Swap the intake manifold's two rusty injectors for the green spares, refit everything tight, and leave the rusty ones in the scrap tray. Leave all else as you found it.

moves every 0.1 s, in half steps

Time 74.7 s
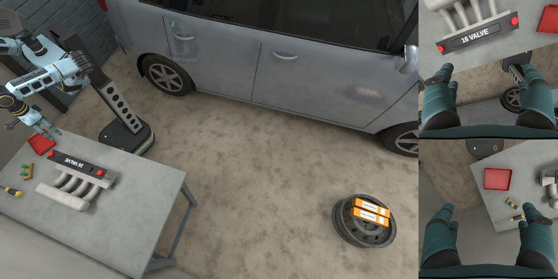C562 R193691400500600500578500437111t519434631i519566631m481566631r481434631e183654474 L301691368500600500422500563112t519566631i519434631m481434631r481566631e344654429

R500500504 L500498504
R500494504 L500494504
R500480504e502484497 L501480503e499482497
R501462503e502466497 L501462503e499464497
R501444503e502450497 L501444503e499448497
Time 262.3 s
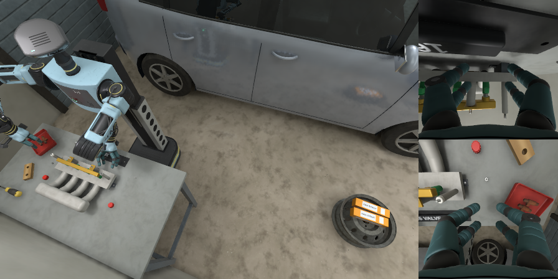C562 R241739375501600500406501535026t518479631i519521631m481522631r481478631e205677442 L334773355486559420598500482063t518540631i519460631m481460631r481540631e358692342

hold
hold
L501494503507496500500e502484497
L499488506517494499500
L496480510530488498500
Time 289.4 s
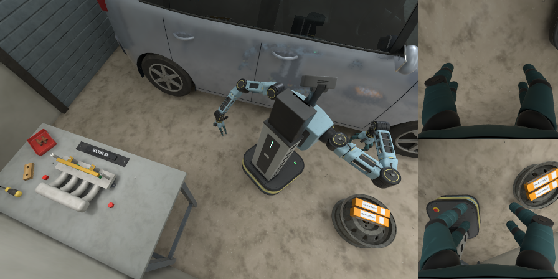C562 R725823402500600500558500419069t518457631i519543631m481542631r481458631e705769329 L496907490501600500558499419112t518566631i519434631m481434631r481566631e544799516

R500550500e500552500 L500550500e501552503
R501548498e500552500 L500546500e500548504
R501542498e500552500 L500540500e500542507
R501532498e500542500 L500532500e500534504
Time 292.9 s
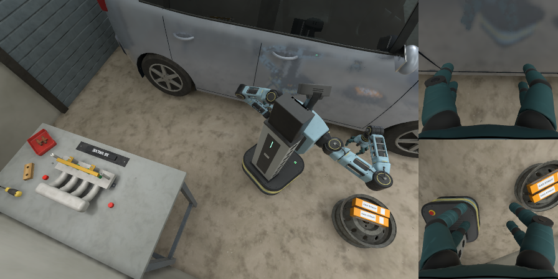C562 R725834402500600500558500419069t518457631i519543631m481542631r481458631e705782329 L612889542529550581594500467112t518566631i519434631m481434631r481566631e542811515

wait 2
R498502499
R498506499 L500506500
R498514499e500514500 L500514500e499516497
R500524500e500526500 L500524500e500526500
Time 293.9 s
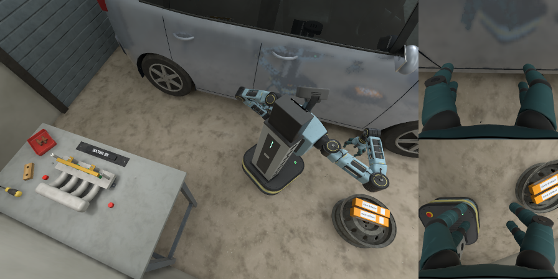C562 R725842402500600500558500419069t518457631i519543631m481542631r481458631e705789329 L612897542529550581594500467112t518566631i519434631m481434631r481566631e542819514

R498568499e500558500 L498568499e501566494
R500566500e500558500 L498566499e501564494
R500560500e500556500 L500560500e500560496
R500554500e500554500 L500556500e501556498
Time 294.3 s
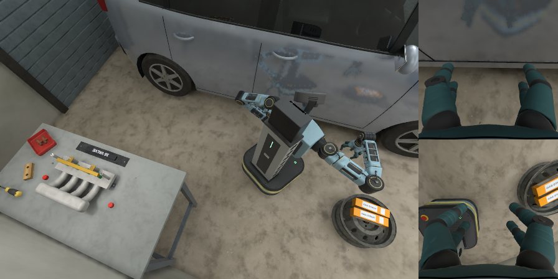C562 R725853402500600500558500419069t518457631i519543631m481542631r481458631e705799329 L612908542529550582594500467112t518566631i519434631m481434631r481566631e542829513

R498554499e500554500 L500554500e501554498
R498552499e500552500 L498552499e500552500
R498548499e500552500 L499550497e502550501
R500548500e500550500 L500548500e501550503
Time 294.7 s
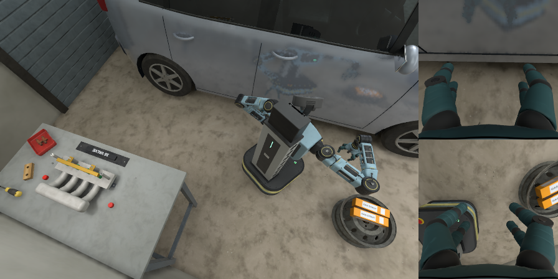C562 R725862402500600500558500419069t518457631i519543631m481542631r481458631e705808329 L612917542529550581594500467112t518566631i519434631m481434631r481566631e542838513

R500550500e500552500 L500550500e500552500
R500552500e500552500 L500552500e500554500
R500550500e500554500 L500552500e500554500
R498554499e500554500 L500554500e500554500
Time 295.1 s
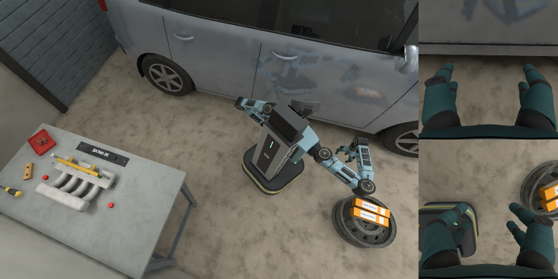C562 R725870402500600500558500419069t518457631i519543631m481542631r481458631e705817329 L612926542529550581594500467112t518566631i519434631m481434631r481566631e542847513

R498552499e500554500 L500552500e500554500
R498554499e500554500 L498554499e500556500
R500556500e500556500 L500556500e500556500
R500554500e500556500 L500554500e502556501
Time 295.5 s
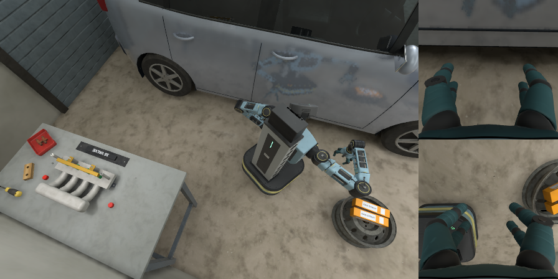C562 R725880402500600500558500419069t518457631i519543631m481542631r481458631e705826329 L612935542529550581594500467112t518566631i519434631m481434631r481566631e542856513

R500554500e500556500 L500554500e502556501
R500554500e500556500 L500554500e500556500
R498556499e500556500 L500554500e500556500
R500558500e500556500 L500556500e501558498
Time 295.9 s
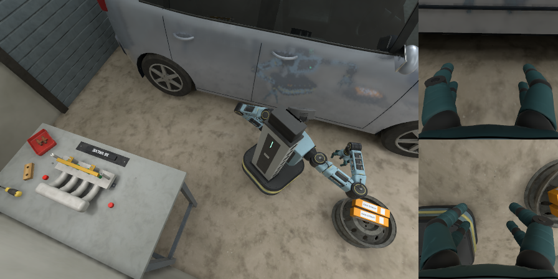C562 R725889402500600500558500419069t518457631i519543631m481542631r481458631e705835329 L612944542529550581594500467112t518566631i519434631m481434631r481566631e542866513

R498556499e500556500 L498556499e500556500
R500554500e500556500 L498556499e500556500
R500552500e500556500 L500554500e502556501
R500554500e500556500 L500554500e502556501
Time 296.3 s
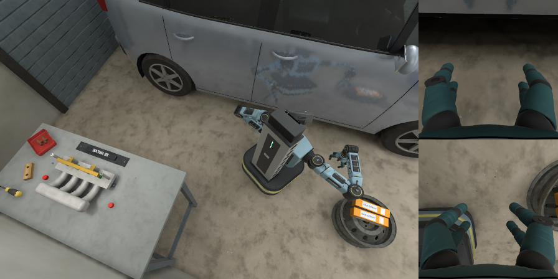C562 R725898402500600500558500419069t518457631i519543631m481542631r481458631e705845329 L612954542529550581594500467112t518566631i519434631m481434631r481566631e542875513

R500556500e500556500 L500556500e500556500
R498556499e500556500 L500556500e500556500
R498552499e500556500 L500552500e500554500
R498546499e500554500 L500546500e500550504
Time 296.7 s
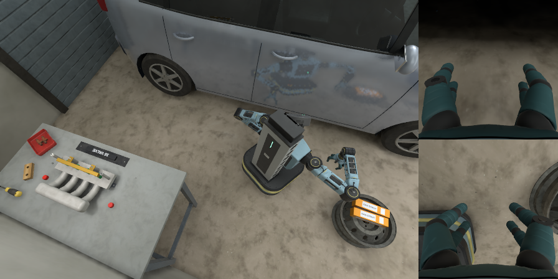C562 R725908402500600500558500419069t518457631i519543631m481542631r481458631e705854329 L612963542529550581594500467112t518566631i519434631m481434631r481566631e542885513

R500538500e500550500 L500538500e500542507
R500528500e500536500 L500528500e501530506
R500516500e500522500 L500516500e501518503
hold
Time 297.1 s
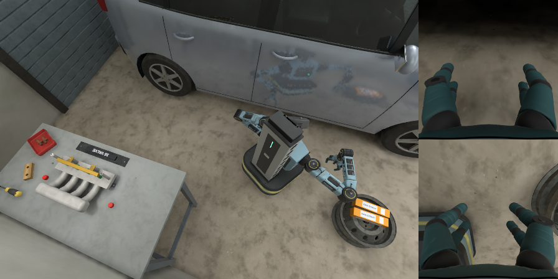C562 R725913402500600500558500419069t518457631i519543631m481542631r481458631e705861329 L612968542529550581594500467112t518566631i519434631m481434631r481566631e542890514

hold
hold
hold
L502502508506500499500
L505500518514500497500
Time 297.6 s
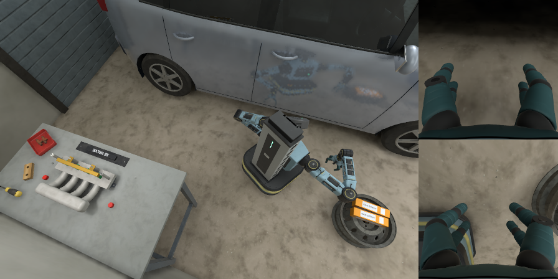C562 R725913402500600500558500419069t518457631i519543631m481542631r481458631e705861329 L612969542529550582594500467112t518566631i519434631m481434631r481566631e542891514

L512500534524500492500
L520500548532500487500
L523500557537500486500
L522500559537500486500
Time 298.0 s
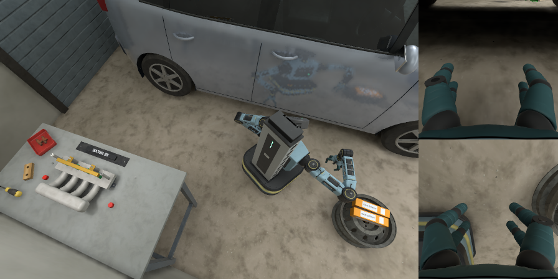C562 R725913402500600500558500419069t518457631i519543631m481542631r481458631e705861329 L615968550531534589594500467112t518566631i519434631m481434631r481566631e543897511

L519500549534500488500
L513500536524502492500
L507500519
hold
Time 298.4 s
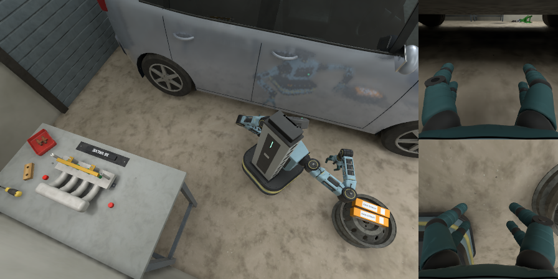C562 R725913402500600500558500419069t518457631i519543631m481542631r481458631e705861329 L617968557533518593594500466112t518566631i519434631m481434631r481566631e547903508

L501500503503500499500
hold
hold
R500500500
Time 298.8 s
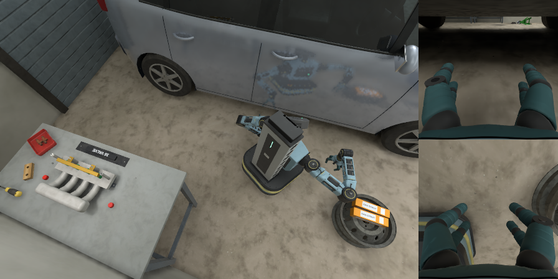C562 R725913402500600500558500419069t518457631i519543631m481542631r481458631e705861329 L617968557533517593594501466112t518566631i519434631m481434631r481566631e547903508

L502500497497502501500t500487500i500512500m500512500r500488500
L507500488492506505500
L517500477489516510500t500488500i500511500m500511500r500490500
L525500464483526515500t500489500i500510499m500511500r500491499
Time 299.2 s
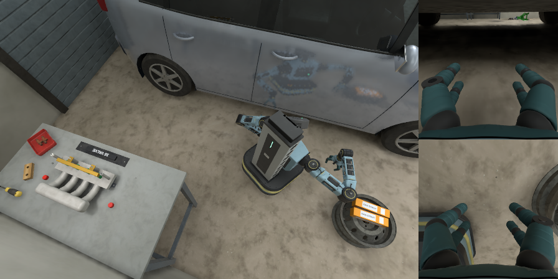C562 R725914402500600500558500419069t518457631i519543631m481542631r481458631e705861329 L619968555537522590592502461090t518552631i519446632m481446631r481554632e546902509

L531500454479534518500t500488500i500510499m500511500r500490499
L536500450478540519500t500488500i500510500m500511500r500490500
L537502448479544518500t500489500i500511500m500511500r500489500
L537502448480546516500t500488500i500512500m500511500r500488500
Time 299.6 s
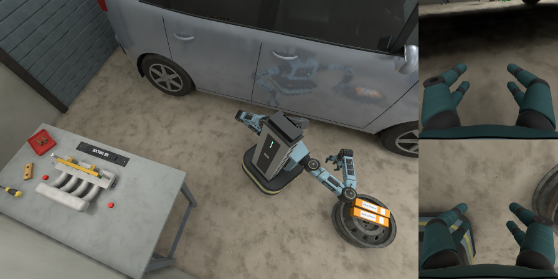C562 R725914402500600500558500419069t518457631i519543631m481542631r481458631e705861329 L626969546553537576581506441063t518538631i519458631m481459632r481542631e545895515

L537502448484548514500t500490500i500511500m500511500r500489500
L537502448486548510500t500495500i500511500m500511500r500489500
L537504448489550507500t500497500i500505500m500505500r500495500
L537504448491552504500i500505500m500504500r500495500
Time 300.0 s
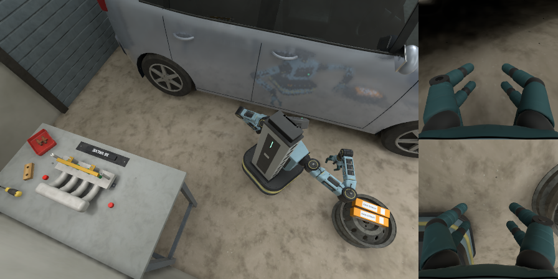C562 R725914402500600500558500419069t518457631i519543631m481542631r481458631e705861329 L633970537569546556561504421045t518530631i519468631m481469632r481532631e546888520

L537504448493552500500t500496499i500505499m500505499r500495499
L538504446493552496500t500492498i500512497m500512497r500488497
L538504446495552492500t500501500i500501500m500501500r500499500
L539504449497552489500t500503501
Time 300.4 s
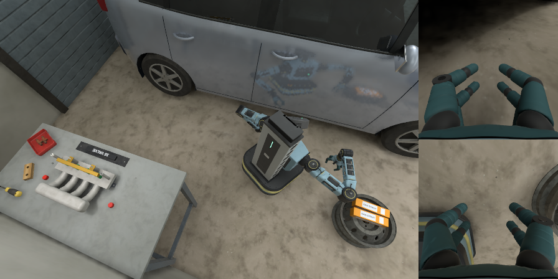C562 R725914402500600500558500419069t518457631i519543631m481542631r481458631e705861329 L640970528583545532535501406035t518526631i519475630m481475631r481526630e547886523

L536506450500550486500t500504501m500495501
L536506450502548482500
L533506455503542481500
L528504463503534483500
